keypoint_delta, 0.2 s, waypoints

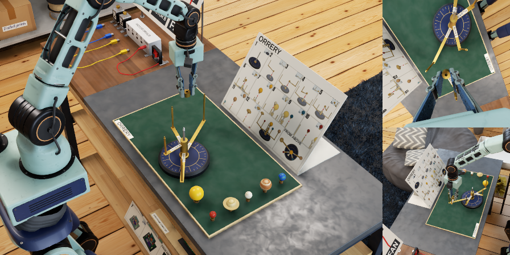R -10 1067 1343, 1 100 0, -94 1 -35, 22. Base. Camera 1242, 0 68 74, 100 -1 0

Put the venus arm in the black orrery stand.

R495480451477501494521500504
